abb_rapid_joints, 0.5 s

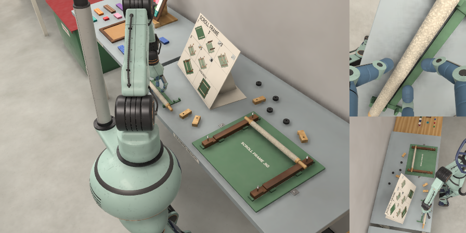R joints -58 43 102 -8 32 67, 261 432 35, 0 0 -100, 100 -6 0, 45, tips 0 -31 146, 26 15 146, -26 15 146. Torso joints 314. Base. Camera -274 -829 1047, 33 67 -66, 86 -51 -10
MoveAbsJ [-57.7,42.8,102.4,-7.6,32.5,67.4], vmax, fine, tool0;
g_MoveTo 44.8;
Set_thumb [0.0,-31.0,145.9];
Set_index [25.9,14.8,145.7];
Set_middle [-26.2,15.3,145.7];
Set_torso [314.2];
Set_base [0.0,0.0,0.0];

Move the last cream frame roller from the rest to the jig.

MoveAbsJ [-57.6,44.2,102.4,-8.0,31.0,67.6], vmax, fine, tool0;
g_MoveTo 46.4;
Set_thumb [0.0,-30.3,146.3];
Set_index [27.0,15.4,146.7];
Set_middle [-27.2,15.7,146.7];
Set_base [0.1,0.2,0.0];
